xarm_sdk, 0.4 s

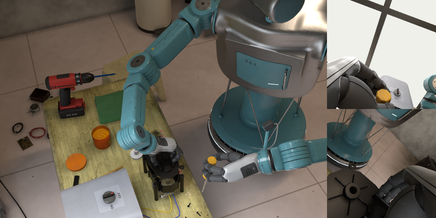R 629 -191 172, 0 0 -100, -71 71 0, 42, tips 15 15 124, 22 72 125, 4 73 125. L 720 -9 391, -24 -84 -49, -96 28 0, 15, tips 15 -31 124, 21 -58 125, 4 -63 125. Camera 1331 166 1314, -59 -30 -75, -42 90 -3
right.set_servo_cartesian([629.4, -191.0, 172.1, 179.9, 0.1, -135.0])
right.set_gripper_position(374)
right.move_thumb(14.9, 15.1, 124.2)
right.move_index(21.6, 72.1, 125.1)
right.move_middle(3.9, 72.7, 124.8)
left.set_servo_cartesian([720.5, -9.0, 390.9, -179.9, -60.9, -106.3])
left.set_gripper_position(130)
left.move_thumb(15.3, -30.7, 123.7)
left.move_index(21.1, -57.8, 124.9)
left.move_middle(4.3, -63.0, 124.7)

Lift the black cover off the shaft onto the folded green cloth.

right.set_servo_cartesian([588.9, -227.8, 174.5, 179.9, 0.0, -148.9])
right.set_gripper_position(242)
right.move_thumb(17.0, 43.0, 118.1)
right.move_index(20.8, 54.5, 120.2)
right.move_middle(4.1, 64.2, 122.5)
left.set_servo_cartesian([720.4, -8.9, 391.2, -179.9, -60.9, -106.3])
left.set_gripper_position(2)
left.move_thumb(17.1, -56.6, 113.8)
left.move_index(20.1, -42.8, 118.8)
left.move_middle(4.1, -53.2, 120.9)
